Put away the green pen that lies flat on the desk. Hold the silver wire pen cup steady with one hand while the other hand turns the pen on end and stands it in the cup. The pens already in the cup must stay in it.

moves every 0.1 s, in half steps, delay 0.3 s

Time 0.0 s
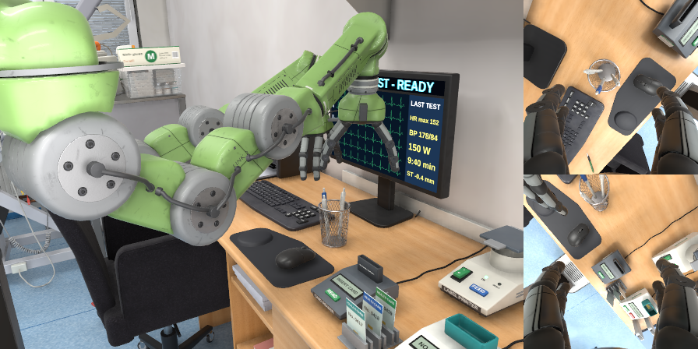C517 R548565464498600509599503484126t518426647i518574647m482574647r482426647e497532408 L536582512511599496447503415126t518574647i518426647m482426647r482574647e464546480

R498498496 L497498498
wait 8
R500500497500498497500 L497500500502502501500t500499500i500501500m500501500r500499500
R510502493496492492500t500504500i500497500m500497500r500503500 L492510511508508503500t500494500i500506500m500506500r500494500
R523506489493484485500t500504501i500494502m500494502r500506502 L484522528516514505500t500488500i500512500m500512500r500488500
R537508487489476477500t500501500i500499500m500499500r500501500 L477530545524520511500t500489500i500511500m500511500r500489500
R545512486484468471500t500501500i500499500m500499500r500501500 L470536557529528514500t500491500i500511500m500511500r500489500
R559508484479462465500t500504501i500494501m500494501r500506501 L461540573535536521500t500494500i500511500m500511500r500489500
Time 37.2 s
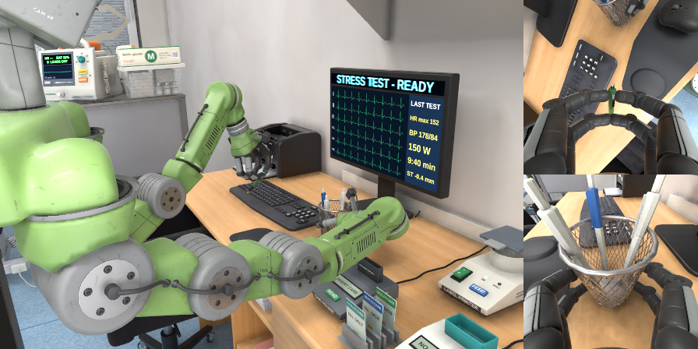C517 R545627512470547583594500534072t518455647i518543646m482541647r482457647e504594409 L496593535536592515449533421004t518511630i518491631m482494630r482506630e434585482

Re502494501 L545470466477492471500e509520512
L545474466477492471500
L545478466478492469500
L545482469478492469500
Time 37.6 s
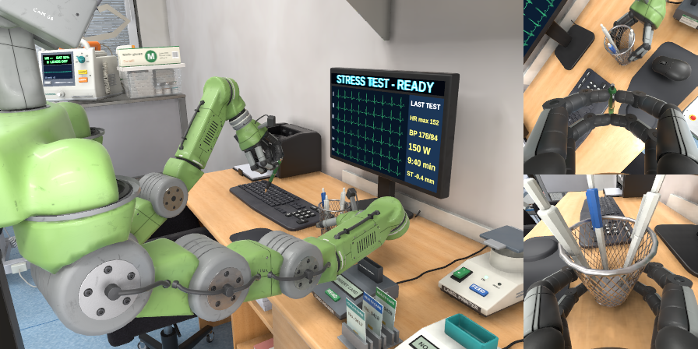C517 R545627512470547583594500534072t518455647i518543646m482541647r482457647e505594409 L506585527555584504462529412004t518511630i518491631m482494630r482506630e435586484

L545486473478492469500
L543492475477492471500
L541496478479492472500
L536500482482492474500
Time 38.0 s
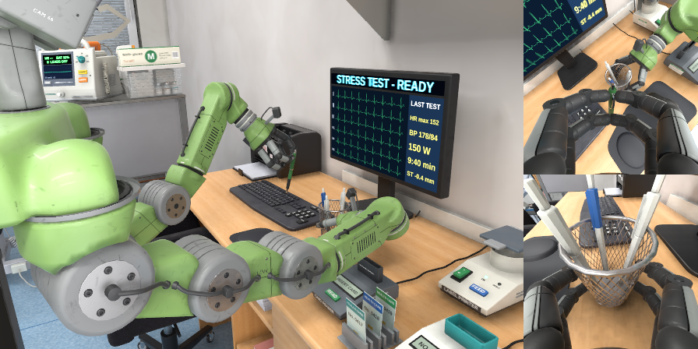C517 R545627512470547583594500534072t518455647i518543646m482541647r482457647e504594409 L517580520572570494473520406004t518511631i518491631m482494630r482506630e436591484

L531502485485494477500
L526502489487496480500
L519504491490496483500
L514504495492496487500t500491495i500515490m500513492r500487492
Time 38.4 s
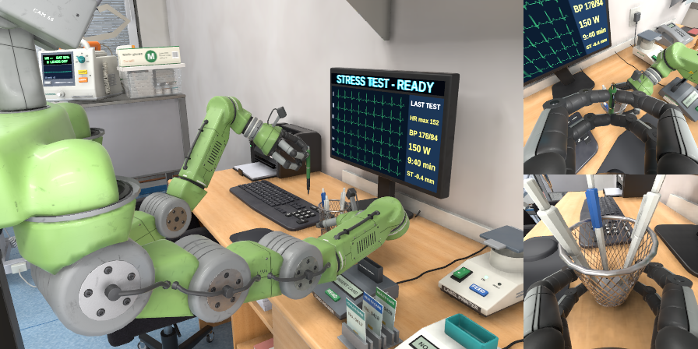C517 R545627512470547583594500534072t518455647i518543646m482541647r482457647e504594409 L527578516584553489482509402004t518511631i518491631m482494630r482506630e436599482

L508502496494498491500t500492495i500513491m500511493r500489493
L505502496t500494497i500510494m500508496r500492496
L501500498500500497500
hold
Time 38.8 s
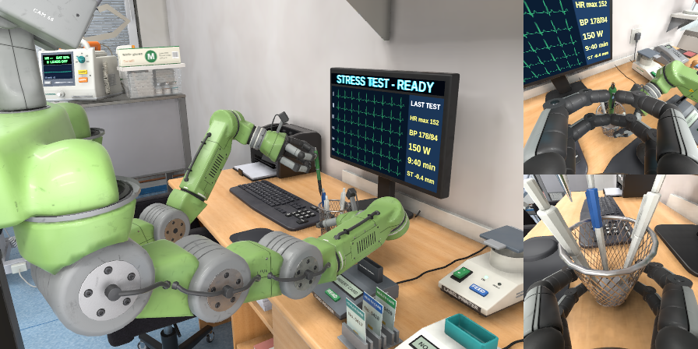C517 R545627512470547583594500534072t518455647i518543646m482541647r482457647e504594409 L532579515591541488486503401004t518511631i518491631m482494630r482506630e435605481

hold
L501508496498500499500
L501520496
L501530498498500496500
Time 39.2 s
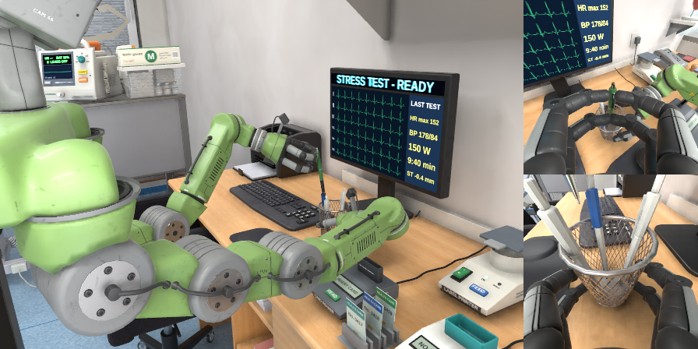C517 R545627512470547583594500534072t518455647i518543646m482541647r482457647e504594409 L532579515592538488486502401004t518512631i518491631m482494630r482506630e434606480

L501536498498500493500
L498542499498500493500
L497546500496500495500
L498550499
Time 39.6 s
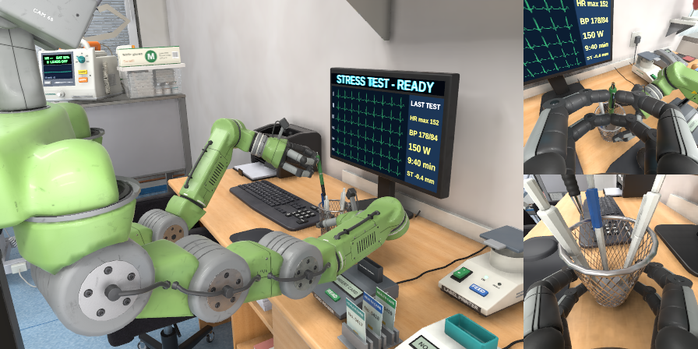C517 R545627512470547583594500534072t518455647i518543646m482541647r482457647e504594409 L533583515592537487486501401004t518512631i518491631m482494630r482506630e433609479

L501550496
L502546497
L502542497
L501534496
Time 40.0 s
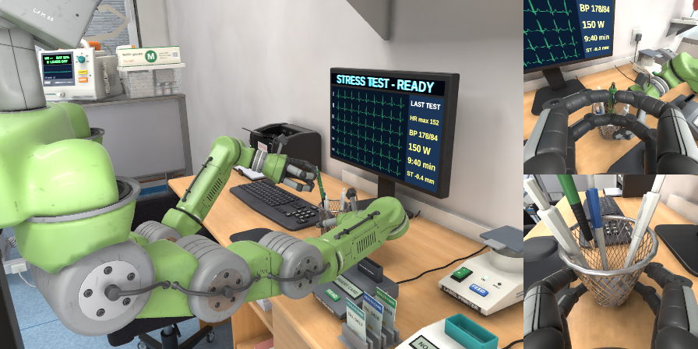C517 R545627512470547583594500534072t518455647i518543646m482541647r482457647e505594409 L533594515593533487486499401004t518512631i518491631m482494630r482506630e430615476

L501530496
L501522498
L501516498
L500508497
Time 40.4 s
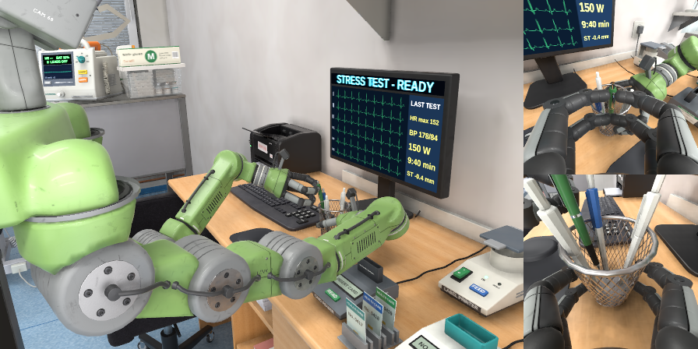C517 R545627512470547583594500534072t518455647i518543646m482541647r482457647e505594409 L533603515593533487486499401004t518512631i518491631m482494630r482506630e428619474

hold
hold
hold
hold
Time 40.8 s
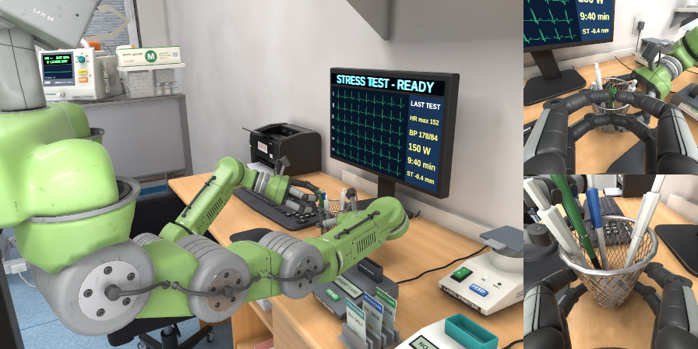C517 R545627512470547583594500534072t518455647i518543646m482541647r482457647e504594409 L534607515593533487486499401004t518512631i518491631m482494630r482506630e427621473

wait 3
L500504497500496500500
L500508497500494497500
L498512496500492497500
L500512497
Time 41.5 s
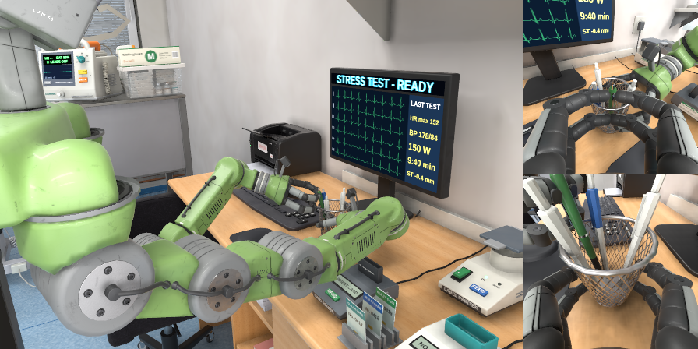C517 R545627512470547583594500534072t518455647i518543646m482541647r482457647e504594409 L534607515593533487487499401004t518512631i518491631m482494630r482506630e427621473

L500510497500496500500
L500510497500498500500
L500508497
L500504497
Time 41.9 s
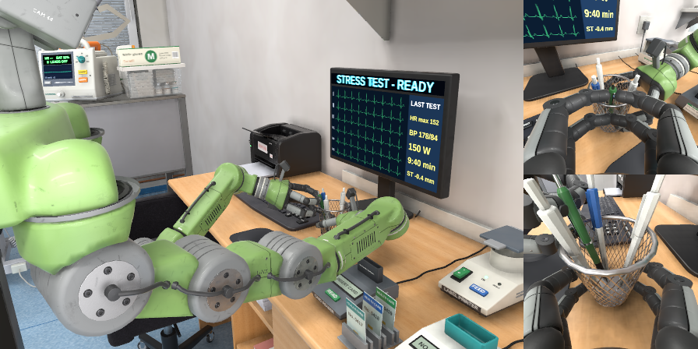C517 R545627512470547583594500534072t518455647i518543646m482540647r482457647e504594409 L534610515594532491491498400004t518512631i518491631m482494630r482506630e426623471

hold
hold
Li499510493
Li499510493
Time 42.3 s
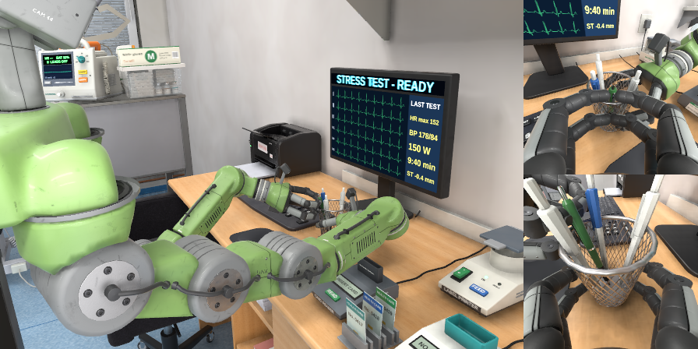C517 R545627512470547583594500534072t518455647i518543646m482540647r482457647e504594409 L534612515594532492492498400004t518512631i518492631m482494630r482506630e425623470

Li499510493
Li499510493
Lt500495497i499507495m500506496r500494496
Lt500498499i500503499m500502499r500498499
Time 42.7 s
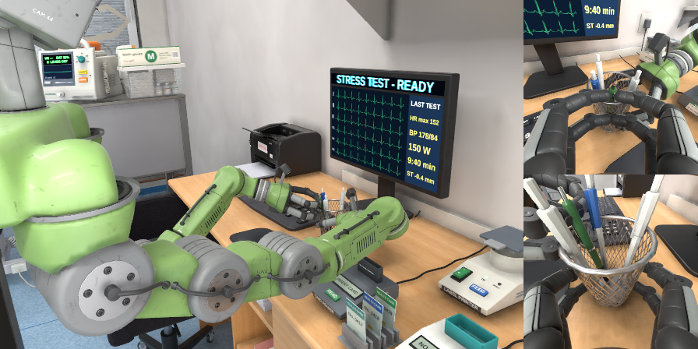C517 R545627512470547583594500534072t518455647i518543646m482540647r482457647e504594409 L534612515594532492492498400004t518512631i518492631m482494630r482506630e425623470

Lt500501500i500499500m500499500r500501500
L498498499t500502500
Lt500503500i500497500m500498500r500502500
Lt500505500i500494500m500493500r500507500
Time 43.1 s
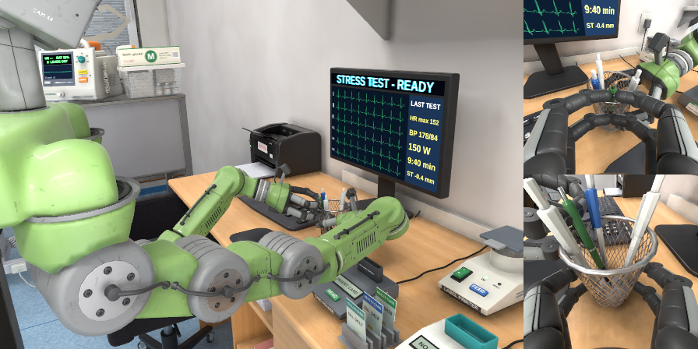C517 R545627512470547583594500534072t518455647i518543646m482540647r482457647e504594409 L534612515594532492492498400004t518512631i518491631m482494630r482506630e425624470

Lt500502500r500507500
hold
Lt500499499
Lm500499500
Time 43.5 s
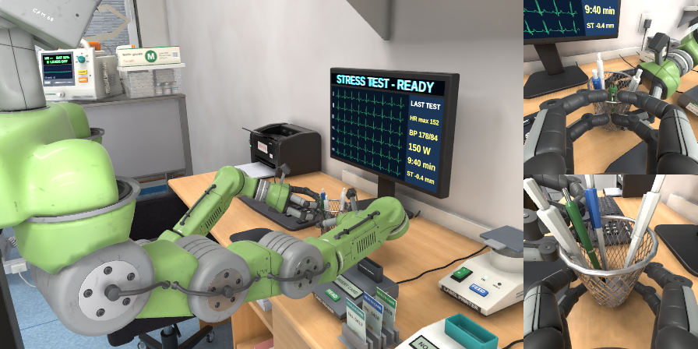C517 R545627512470547583594500534072t518455647i518543646m482540647r482457647e505594409 L534612515594532492492498400012t518516631i518488631m482489630r482511630e425624470

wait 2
Rt500507500i500489499m500490500r500511500 L494496498
Rt500502500i500496500m500497500r500504500 L488494499
Rt500499500i500501500m500501500r500499500 L483492500
Rt500499500i500501500m500501500r500499500 L478490499
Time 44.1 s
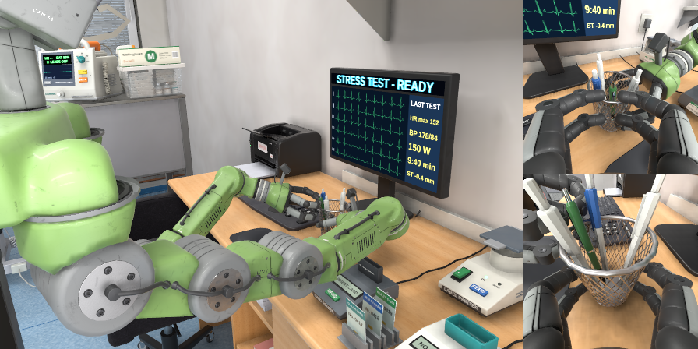C517 R545627512470547583594500534072t518455647i518543646m482540647r482457647e505594409 L534612515594532492492498400014t518515630i518485631m482486630r482514631e425624470

Rt500498500i500502500m500502500r500498500 L473486500
Rt500498500i500502500m500502500r500498500 L470484500
Rt500495500i500506500m500507500r500494500 L464484501
R498498496t500490500i500511500m500513500r500489500 L460482500
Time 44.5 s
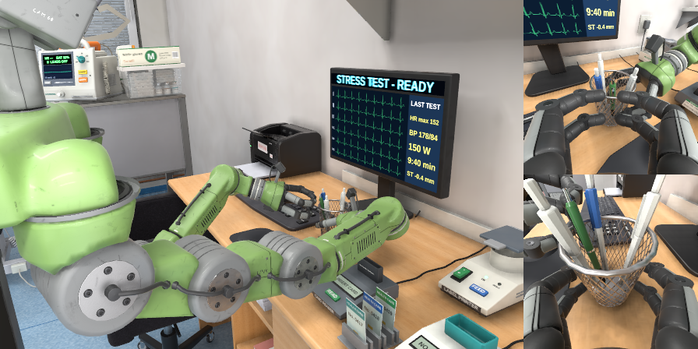C517 R545627512470547583594500534075t518453647i518545646m482542647r482455647e505594409 L530610515594532492492498400014t518515630i518485631m482486630r482514631e424624470

R501492488t500485500i500515500m500517500r500485500 L456478502
R503486480t500488500i500515500m500516500r500485500 L453472503e486500502
R507480470t500492500 L452472502e489502504
R510474463 L454472501
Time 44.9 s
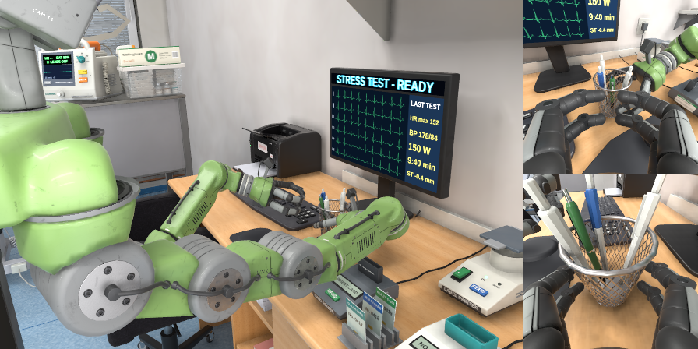C517 R545627512470547583594500534092t518445647i518553647m482552647r482447647e505594409 L522607516594532492492498400014t518515630i518485631m482486630r482514631e420624468

R514464453 L460472500
R516456447 L464472501
R520448440 L470474500
R519444437 L476478499
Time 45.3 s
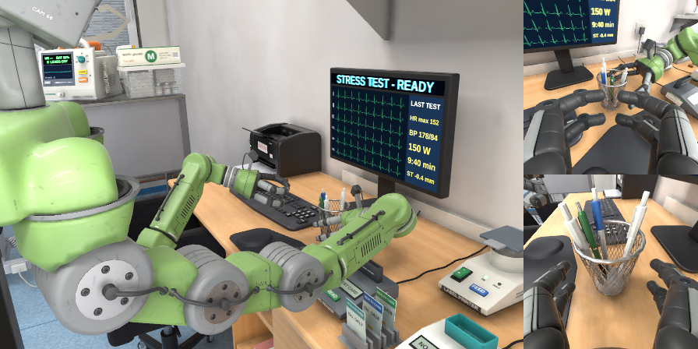C517 R547622505470547583594500534114t518434647i518565647m482565647r482435647e505598406 L512601517594532492492498400014t518515630i518485631m482486630r482514631e417623468

R517444443 L480480500
R516450452 L483482500
R513458462
R510466470 L496496499
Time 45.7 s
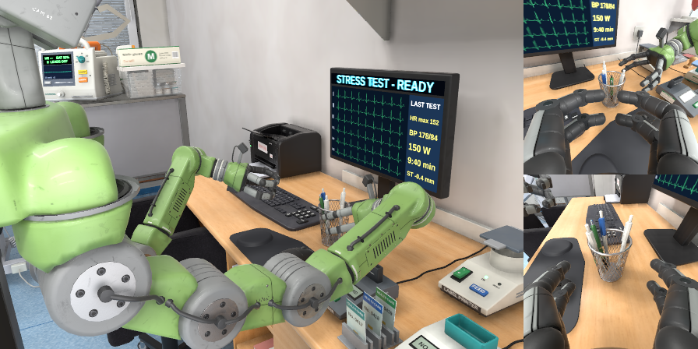C517 R551611493471547583594499534115t518434647i518565647m482565647r482435647e506600400 L506596517594532492492498400014t518515630i518485631m482486630r482514631e415622469

R503480482
R500492493
R498498499
hold
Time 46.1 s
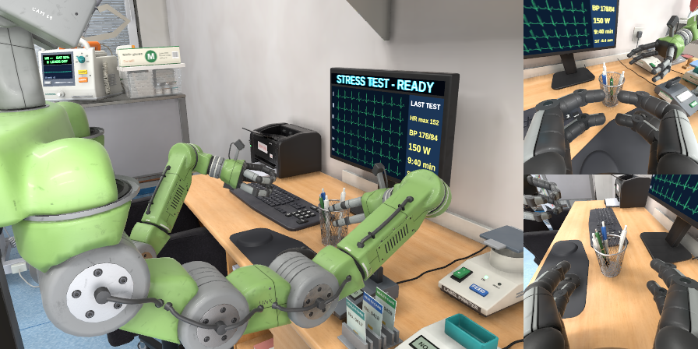C517 R554603485470547583594499534115t518434647i518565647m482565647r482435647e509598396 L504594518594532492492498400014t518515630i518485631m482486630r482514631e415621469

hold
hold
hold
hold
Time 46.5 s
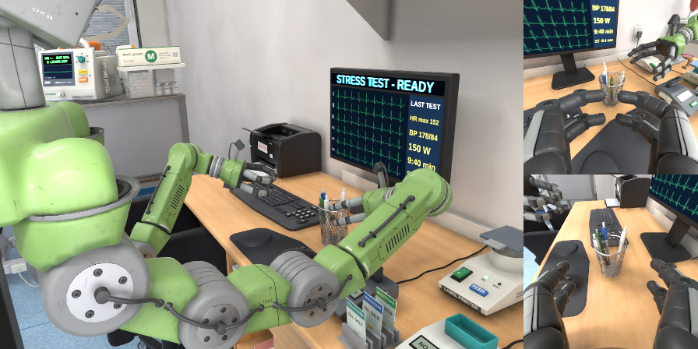C517 R554603485470547583594500534115t518434647i518565647m482565647r482435647e509597396 L504594518594532492492498400014t518515630i518485631m482486630r482514631e415621469

hold
hold
hold
hold
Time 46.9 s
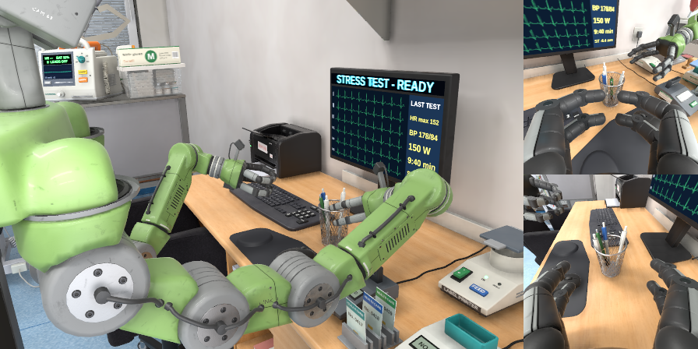C517 R554603485470547583594500534115t518434647i518565647m482565647r482435647e509597396 L504594518594532492492498400014t518515630i518485631m482486630r482514631e415621469

hold
hold
hold
hold
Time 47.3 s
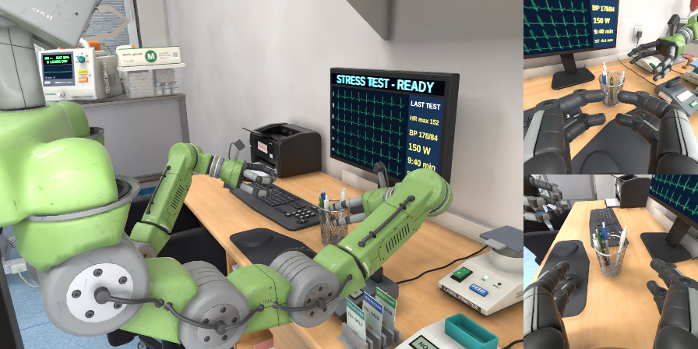C517 R554603485470547583594500534115t518434647i518565647m482565647r482435647e509597396 L504594518594532492492498400014t518515630i518485631m482486630r482514631e415621469

done
